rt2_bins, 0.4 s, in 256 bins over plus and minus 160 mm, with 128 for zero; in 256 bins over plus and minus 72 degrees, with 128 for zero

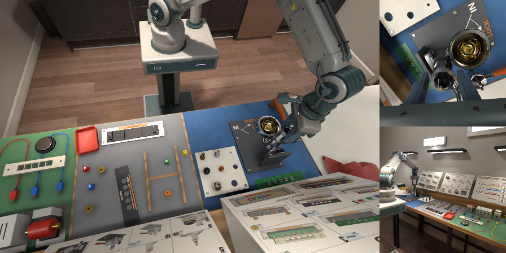R 606 325 194, 0 0 -100, -94 34 0, 46. Base. Camera 826 -71 707, -48 14 -87, 18 98 6

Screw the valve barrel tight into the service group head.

0 128 128 129 129 128 207 147 128 128 128
